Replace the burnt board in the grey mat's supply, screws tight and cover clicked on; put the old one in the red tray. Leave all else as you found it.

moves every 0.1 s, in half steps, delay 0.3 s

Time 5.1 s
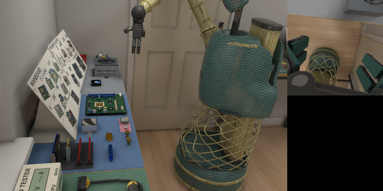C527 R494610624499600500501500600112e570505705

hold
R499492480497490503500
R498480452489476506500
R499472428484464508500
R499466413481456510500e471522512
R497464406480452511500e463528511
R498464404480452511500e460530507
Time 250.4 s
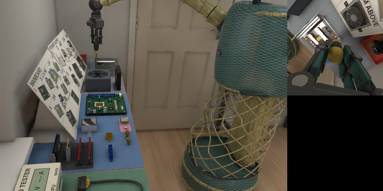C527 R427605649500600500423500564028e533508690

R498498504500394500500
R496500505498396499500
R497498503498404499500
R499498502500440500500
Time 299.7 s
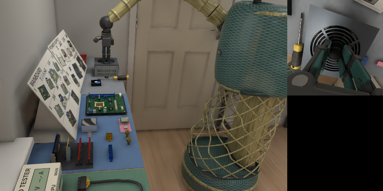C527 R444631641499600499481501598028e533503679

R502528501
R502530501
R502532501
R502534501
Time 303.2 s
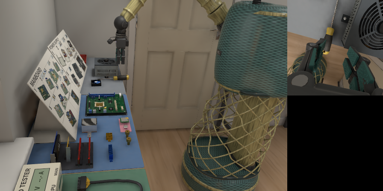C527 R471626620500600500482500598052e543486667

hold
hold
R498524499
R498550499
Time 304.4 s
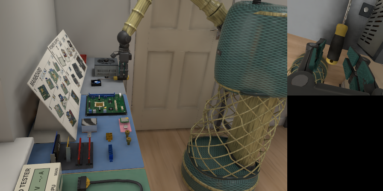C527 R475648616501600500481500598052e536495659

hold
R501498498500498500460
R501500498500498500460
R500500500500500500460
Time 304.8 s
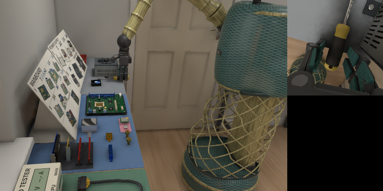C527 R475652616500600500481500598052e534498658

R500500500500500500467
hold
hold
hold
hold
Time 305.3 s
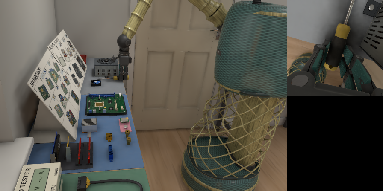C527 R475652616500600500480500598032e534498658

R500472500
R501442498
R502414494499498502500
R505402487500494500500
R519412464501480498500e537454515
R531430439500466500500e529466503
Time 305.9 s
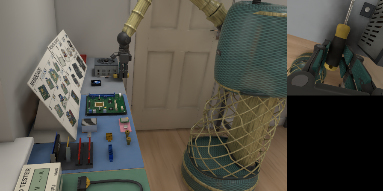C527 R475646616500600500480500598032e536494659

R539450421500456500500e521476487
R543460410500450500500e510486480
R546466409500448500500
R545468412498450499500
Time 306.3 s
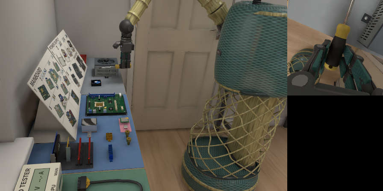C527 R480626606499600500462500592032e545482660

R537474426498460499500
R527480444498470499500
R515490469498482499500
R506498492
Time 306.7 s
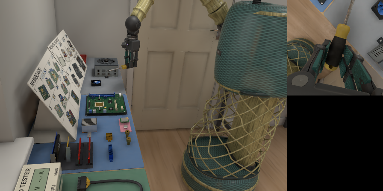C527 R489619589500600500433500574032e547480656

hold
hold
B501500501
B505500508
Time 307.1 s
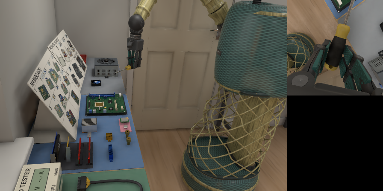C527 R493617581500600500423500564032e547480654

B514500522
R497502497 B523501536
R496504494503500499500 B532501549
B538502558
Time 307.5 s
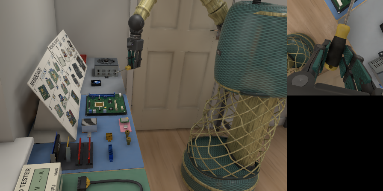C527 R493617579500600499422500563032e546480653

R500498496 B542502566
B545503569
B545503569
B541502563
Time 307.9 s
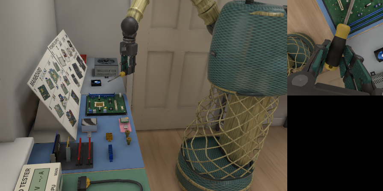C527 R484617552500600500414500551032e527480632

B537502555
B529501545
B520501531
R500498504 B511500517
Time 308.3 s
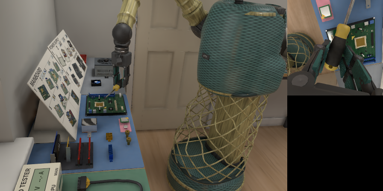C527 R480617511500600500406500533032e505480599

B503500510
R500496506 B500500517
R502498501 B500500532
R502500494 B499500546
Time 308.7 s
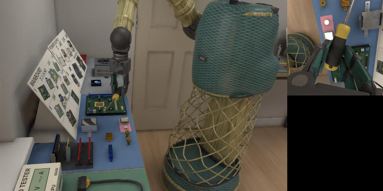C527 R480617492500600501403500523032e497480581

B499500557
R504498500 B499500565
R503498499 B499500569
B500500571
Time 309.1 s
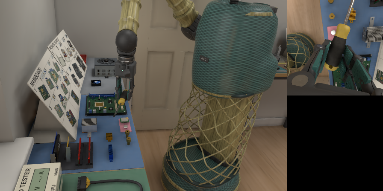C527 R489617480500600500401500514032e498480570

B500500568
B500500561
B500500552
B500500540
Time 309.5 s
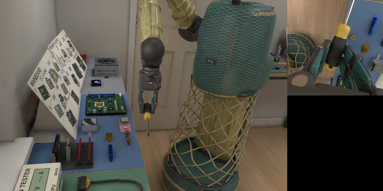C527 R515617454500600500400500494032e504480544

R499500502 B500500526
hold
R497498503
hold
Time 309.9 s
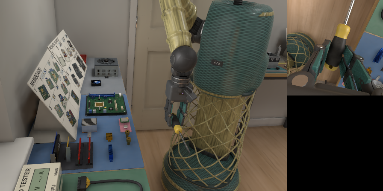C527 R538617437500600500402500478032e513480525

hold
hold
R481502473
R457506446
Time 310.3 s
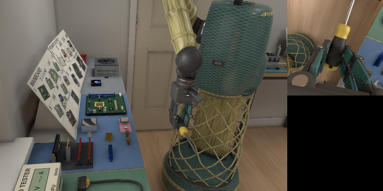C527 R540617436500600500403500476032e514480523

R442512426500502500500
R436514418
R435512415e477562462
R435512415497502501500e479564461
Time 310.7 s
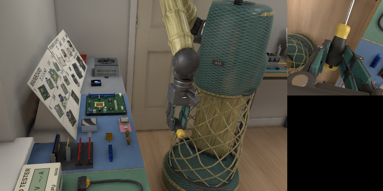C527 R536617431500600500403500476032e512484520

R433512414e484566459
R434510413e492568456
R437510411e497572454
R438512414497502501500e502576453
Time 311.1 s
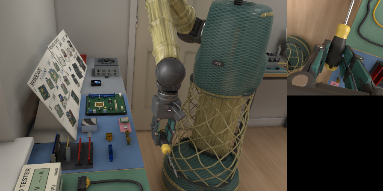C527 R522620412501600501402501478032e507497512

R444512425e503572460
R454508442
R475502466
R494498489498500504500
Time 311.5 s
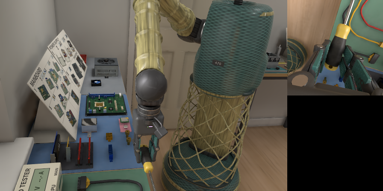C527 R507623393501600501402501479032e506514502

hold
hold
R503522497
R507544494
